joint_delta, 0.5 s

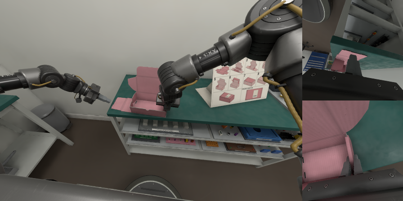R joints 119 -3 -122 111 -60 -7 25, 524 -39 43, 43 -3 -90, -7 -100 0, 8. L joints 106 63 -120 101 -36 30 57, 536 320 36, 16 -68 -72, 98 18 6, 0. Torso joints 587. Base. Head 6 46. Camera 130 9 485, 70 7 -71, 11 -99 0

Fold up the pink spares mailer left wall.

R486569508544547440492492 L509491483511518490517501 T499 B500500500
